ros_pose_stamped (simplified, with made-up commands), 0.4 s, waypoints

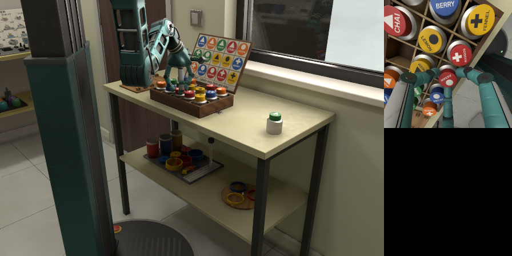R 205 315 64, -1 0 -100, -80 -60 1, 38, tips 0 -27 153, 23 14 153, -24 14 153. Base. Camera 233 -998 498, 1 91 -42, 100 -2 -1
pose: {position: {x: 0.2052, y: 0.3145, z: 0.0641}, orientation: {x: 0.895, y: -0.446, z: -0.005, w: 0.001}}
gripper: {position: 0.0379}
thumb: {thumb_x: 0.0000, thumb_y: -0.0274, thumb_z: 0.1525}
index: {index_x: 0.0234, index_y: 0.0135, index_z: 0.1526}
middle: {middle_x: -0.0237, middle_y: 0.0137, middle_z: 0.1528}
base: {forward: 0.0000, left: 0.0000, turn_left: 0.000}

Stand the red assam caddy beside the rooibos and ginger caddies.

pose: {position: {x: 0.2475, y: 0.2808, z: 0.0906}, orientation: {x: 0.870, y: -0.493, z: -0.004, w: 0.006}}
gripper: {position: 0.0474}
thumb: {thumb_x: 0.0000, thumb_y: -0.0324, thumb_z: 0.1526}
index: {index_x: 0.0278, index_y: 0.0162, index_z: 0.1526}
middle: {middle_x: -0.0271, middle_y: 0.0163, middle_z: 0.1527}
